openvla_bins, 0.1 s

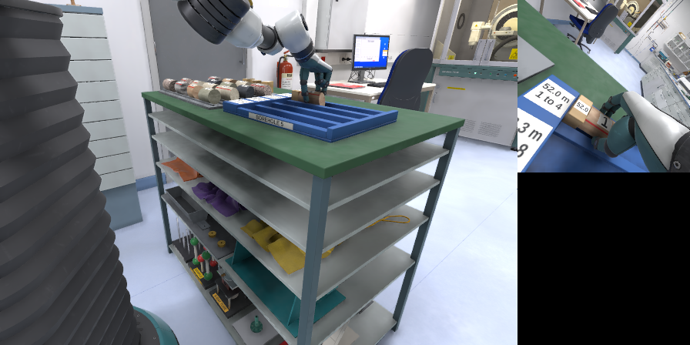R 172 -243 883, 7 89 45, 77 -34 55, 43, tips 15 18 124, 23 76 126, 6 76 125, -10 43 56, -22 42 51. Base. Camera 1060, 1 -91 -41

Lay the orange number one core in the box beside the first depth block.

128 128 128 128 128 128 125 128 126 128 128 130 128 128 130 128 128 128 128 128 128 128 128 128 128
